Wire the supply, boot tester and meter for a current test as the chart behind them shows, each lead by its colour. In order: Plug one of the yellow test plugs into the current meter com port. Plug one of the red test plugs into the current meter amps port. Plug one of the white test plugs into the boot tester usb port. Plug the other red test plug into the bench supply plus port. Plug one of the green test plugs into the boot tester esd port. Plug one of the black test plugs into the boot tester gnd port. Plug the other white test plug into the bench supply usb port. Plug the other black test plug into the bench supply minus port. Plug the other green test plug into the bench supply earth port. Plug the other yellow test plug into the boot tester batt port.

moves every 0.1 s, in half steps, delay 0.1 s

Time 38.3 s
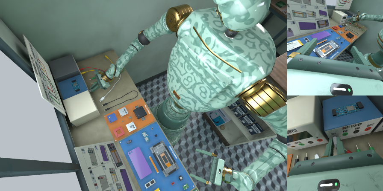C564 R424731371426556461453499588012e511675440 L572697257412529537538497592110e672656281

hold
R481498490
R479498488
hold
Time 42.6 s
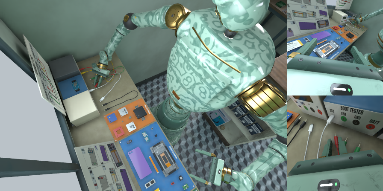C564 R429739385469563428408500539020e489651446 L572697257412529537538497592110e672656281

hold
R500504502502500498479
hold
hold
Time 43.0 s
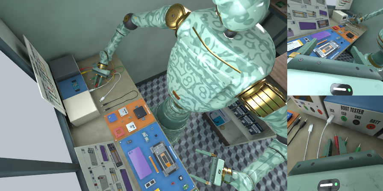C564 R429739385469563428408500539020e489651446 L572697257412529537538497592110e672656281

hold
hold
hold
R496482500500516502500
R498458496500534502500
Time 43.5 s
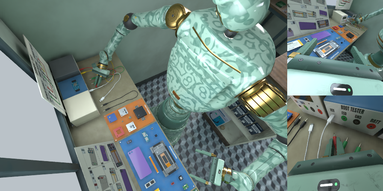C564 R429739385470563428408500539010e489651446 L572697257412529537538497592110e672657281

R508436479500548500500
R520428460500552498500
R526450441500552500500
R526484427500550502500e551590474
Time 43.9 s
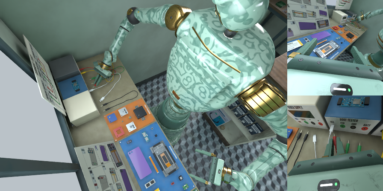C564 R431728381450564441424500565010e495648455 L571697257412529537538497592110e672656281

R520514429500540502500e547602449
R516528440500530502500e538586440
R509528457500520502500
R505522471500514500500
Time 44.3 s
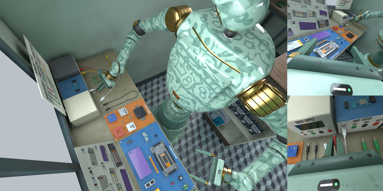C564 R436729367435564458445500584010e504665447 L571697257412529537538497592110e672656281

R500512484
R499504492500502500500
hold
R500500500
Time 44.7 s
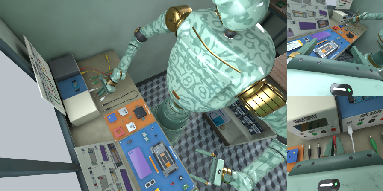C564 R436732363433564462451500587010e506671442 L571697257412529537538497592110e672656281

hold
hold
R494498497
R487498493
R485498494
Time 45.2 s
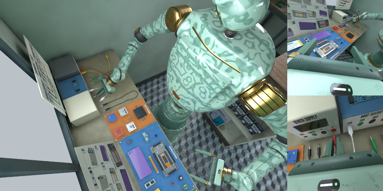C564 R435732362433563462451500587010e505671441 L572697257412529537538497592110e672656281

R489498493
R491498493
R491500495
R492500497
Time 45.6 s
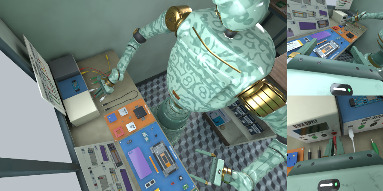C564 R433732361433563462451500587010e504671440 L572697257412529537538497592110e672656281

hold
hold
R481500490498500502500
R468500481498500504500
R470500483
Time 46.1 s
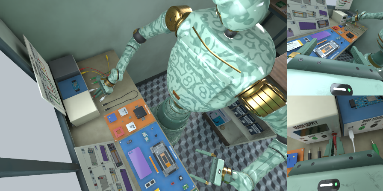C564 R432732360433563462450500587010e503671438 L572697257412529537538497592110e672656281

R476496487
hold
hold
R485496492
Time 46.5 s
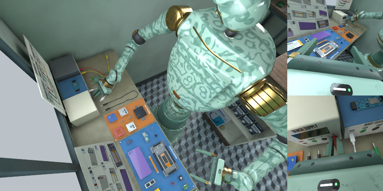C564 R430732359432563462451499587010e502671436 L572697257412529537538497592110e672656281

hold
R485496492
R491496495
R498498498498500500500
R502498500
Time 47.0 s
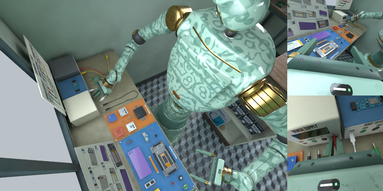C564 R429732359432563462451499587010e502671436 L572697257412529537538497592110e672656281

R504498502500500500500
hold
R504498502
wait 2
R506498501500500500512
hold
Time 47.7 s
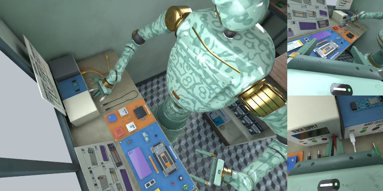C564 R429732359432563462451499587010e502671437 L571697257412529537538497592110e672656281

hold
hold
R504490504
R513474511
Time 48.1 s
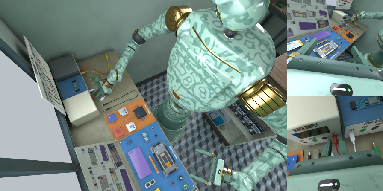C564 R430732359432563462451499587022e502671437 L571697257412529537538497592110e672656281

R513466527498500502500
R505472544497498506500
R491486563495498507500
R479502583495498507500
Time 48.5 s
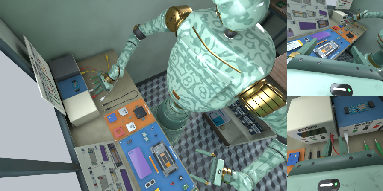C564 R432726366431561461450499587022e503667444 L572697257412529537538497592110e672656281

R476510589497498506503
R481514587498498504500
R488514576498500504500
R493514563
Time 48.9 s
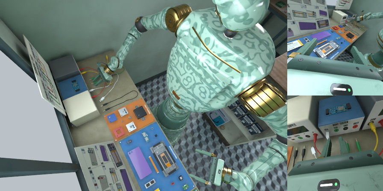C564 R428728384429557458449500586025e506661454 L571697257412529537538497592110e672656281

R495510547
R498508532
R500506520
R499504510
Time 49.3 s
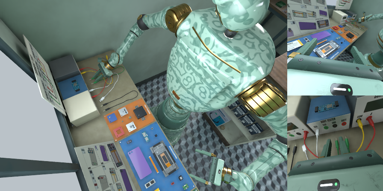C564 R427730393429556458449499586025e509660458 L571697257412529537538497592110e672656281

hold
hold
hold
R497522494
R495542489498502500500
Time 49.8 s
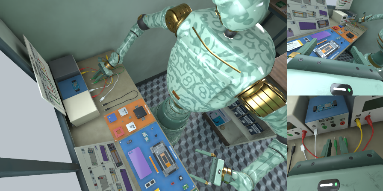C564 R427730394429556458449499586025e510660458 L571697257412529537538497592110e672656281

R495546490
R498534496500502500500
R500520500
hold
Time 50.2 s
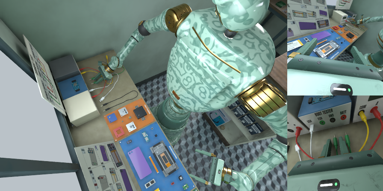C564 R426738392428556459450500587025e511667452 L571697257412529537538497592110e672656281

hold
hold
R500504500500500500475
hold
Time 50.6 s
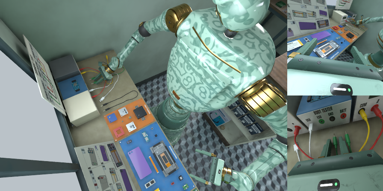C564 R426739392428556459450500587025e512668452 L572697257412529537538497592110e672656281

hold
hold
hold
hold
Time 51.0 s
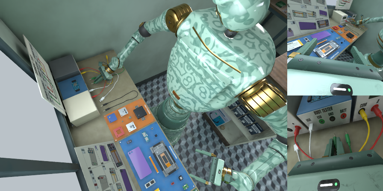C564 R426739392428555459450500587010e512668452 L572697257412529537538497592110e672656281

R501486490e496494504
R501470476
R500464464500502500500
R499470458
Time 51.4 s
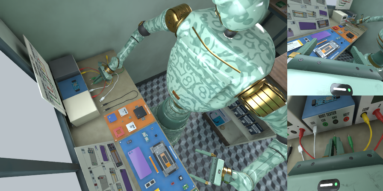C564 R426735389428556459451500587010e511667452 L571697257412529537538497592110e672656281

R494480464
R491490477
R493496489
R496498496
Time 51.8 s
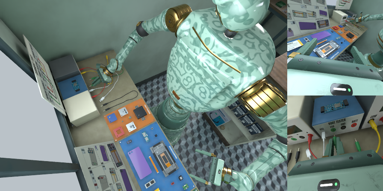C564 R425732382427556459451500587010e508666450 L571697257412529537538497592110e672656281

hold
R500498500
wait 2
R494498497
R487496493
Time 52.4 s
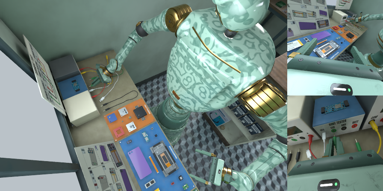C564 R425732382427556459451500587010e507666450 L571697257412529537538497592110e672656281

R485498492
R487498491
R487500491
R483498490
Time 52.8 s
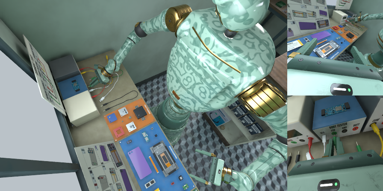C564 R422732380427556459451500587010e505666448 L571697257412529537538497592110e672656281

R476498487500500502500
R470498483498500504500
R476498487
R479498490
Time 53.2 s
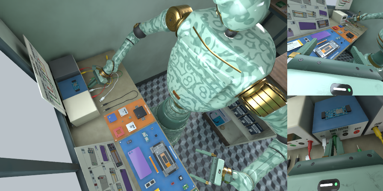C564 R419731379427555459451500587010e503666445 L572697257412529537538497592110e671656281

hold
hold
R492498497
R498498500
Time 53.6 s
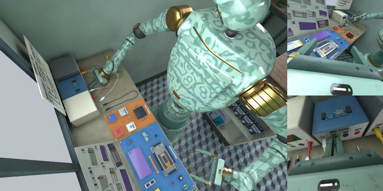C564 R418731379427555459451500587010e503666445 L572697257412529537538497592110e672656281

R502498502500500500500
R504498502
R504498502
hold
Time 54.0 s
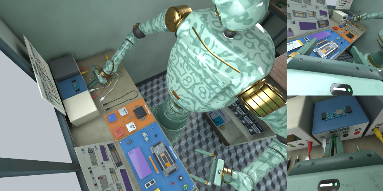C564 R418731379427555459451499587010e503666446 L571697257412529537538497592110e671656281

hold
R504498502500500500512
hold
hold
hold
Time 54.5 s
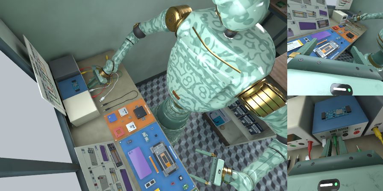C564 R419731379427555460451499587022e503666446 L572697257412529537538497592110e671656281

R506490501
R517472504
R534460494
R547462471500500498500
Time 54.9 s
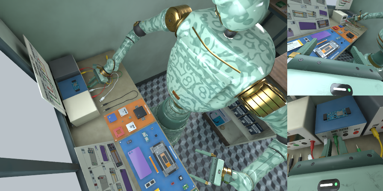C564 R421728379427555460451499587022e504665448 L571697257412529537538497592110e672656281

R560474445500500498503
R568486426
R574498419e530550464
R575506417
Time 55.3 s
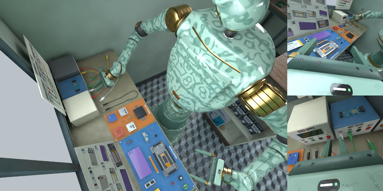C564 R434723367428556459451500587022e506666449 L571697257412529537538497592110e672656281

R569512418
R564516421500500500500
R553520430
R542522441
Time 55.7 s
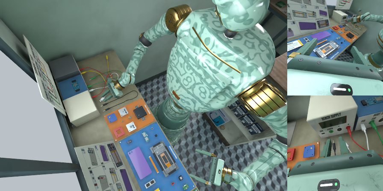C564 R448726350428556460451500587025e513677439 L571697257412529537538497592110e672656281

R529518457
R519514470
R510510483
R503506492
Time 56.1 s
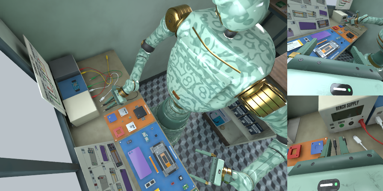C564 R454730342428556460451500587025e517682430 L571697257412529537538497592110e672656281

R500504498
hold
R502500500
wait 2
R498522496
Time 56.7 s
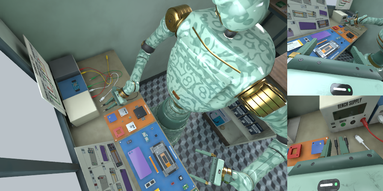C564 R454731341428556460451500587025e517683429 L571697257412529537538497592110e672656281

R493544491
R493546493
R496532496
R500518500
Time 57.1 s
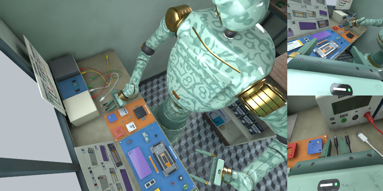C564 R453737340428556460451500587025e518684426 L571697257412529537538497592110e672657281

hold
R500504502500500500475
hold
hold
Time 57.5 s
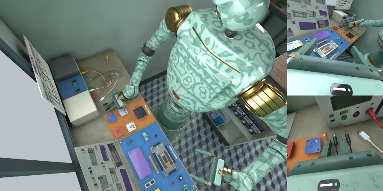C564 R453739340428556459451500587017e518684425 L572697257412529537538497592110e672656281

hold
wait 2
R497484508
R488462519
R470448540
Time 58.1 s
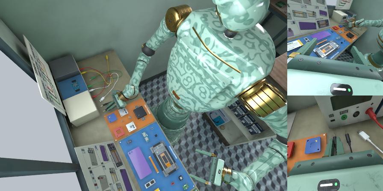C564 R453739340428556460451500587010e518684426 L572697257412529537538497592110e672657281

R456448561
R448452576
R445456583
R445464589
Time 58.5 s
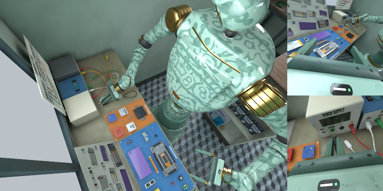C564 R445728352428556460451500587010e512677437 L571697257412529537538497592110e672657281

R446474591
R446488592
R446500592e493458545
R449516586e499474528
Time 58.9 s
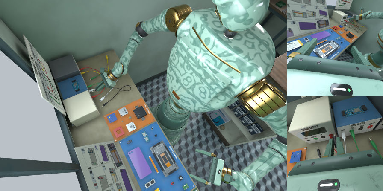C564 R434723370428556459451500587010e506665451 L572697257412529537538497592110e672657281

R456528575e502486514
R462534558e500498502
R471534543e501508494
R479528526e501512490
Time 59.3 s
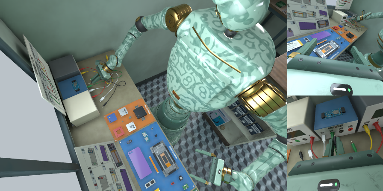C564 R424727386428556459451500587010e506661455 L571697257412529537538497592110e672656281

R485518514e499508488
R490510505e497506492
Re498502496
hold
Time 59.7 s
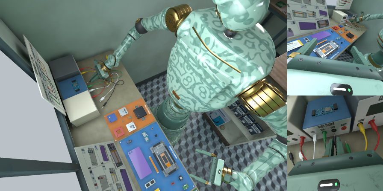C564 R420731390428556459451500587010e506663453 L571697257412529537538497592110e672656281

hold
R500500500
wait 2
R496498496
R489498493500498500500
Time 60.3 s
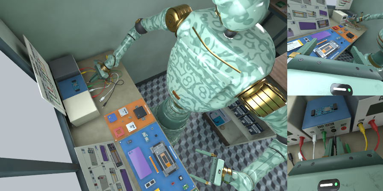C564 R420732390428556460451500587010e506663452 L571697257412529537538497592110e672656281

R487498491
R487498493500498500500
R489498495
R491498495
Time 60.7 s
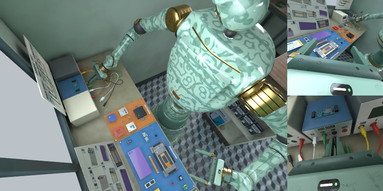C564 R418732388428556459450500587010e504663451 L571697257412529537538497592110e672656281

R496500496
hold
R498500498
hold
R496500496
R483500488498500502500
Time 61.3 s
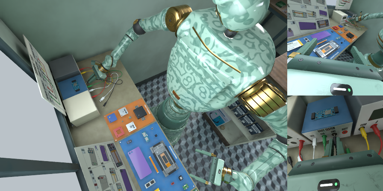C564 R417731388428556459450500587010e503663450 L572697257412529537538497592110e672656281

R470498481
R472498483498500502500
hold
hold
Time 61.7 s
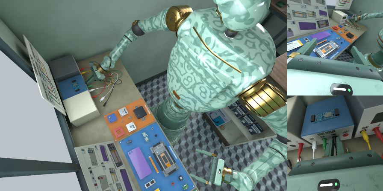C564 R414732386428556459450500587010e501663447 L572697257412529537538497592110e671656281

hold
R491498495
R498498498500500502500
R502498500500500500500
R506498501
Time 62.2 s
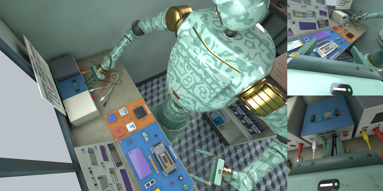C564 R414732386428556459450499587010e501663448 L572697257412529537538497592110e672656281

hold
hold
hold
R506498501500498500512
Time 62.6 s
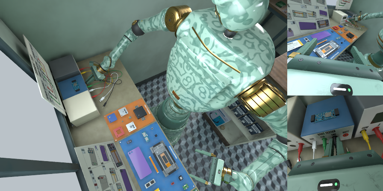C564 R414732386428556459451500587010e501663448 L571697257412529537538497592110e672656281

hold
hold
hold
R504490502500498500500
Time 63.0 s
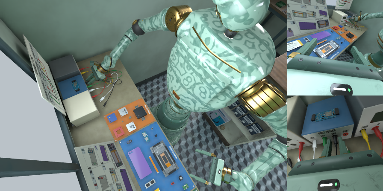C564 R415731387428556459450500587022e501662449 L572697257412529537538497592110e672656281

R515472506500494500500
R534458498500486500500
R552456480500476500500
R567468454500466498508
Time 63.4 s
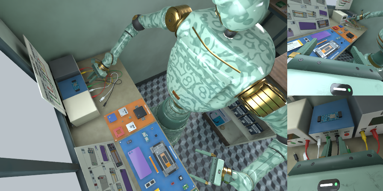C564 R420725387431556454444500583022e501658454 L571697257412529537538497592110e672656281

R577484433502462498500
R576500423502462500500
R570514422500466500500
R556526427500470498500
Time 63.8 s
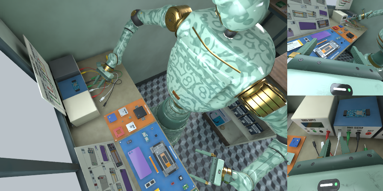C564 R435723373445557439425499566030e499652457 L571697257412529537538497592110e672656281

R540532441500474498500
R526528459500480500500
R513520476500486500500
R505512489500492500500
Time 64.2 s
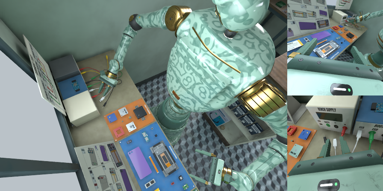C564 R443729362457557430415500553030e497656451 L571697257412529537538497592110e672656281

R502506496
R502502498500498500500
hold
R500500500
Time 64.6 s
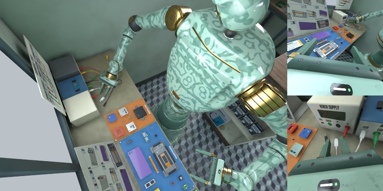C564 R443730361459557429414500550030e496656449 L571697257412529537538497592110e672656281

hold
hold
R499508494500510500495
R501518488500518500500
R501526488500522500500
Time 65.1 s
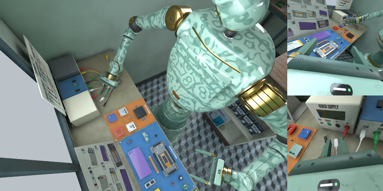C564 R443731360456557431416500554025e497657449 L571697257412529537538497592110e672656281

R501530492500522500500
R502534496500516498500
R500532500
R500520500
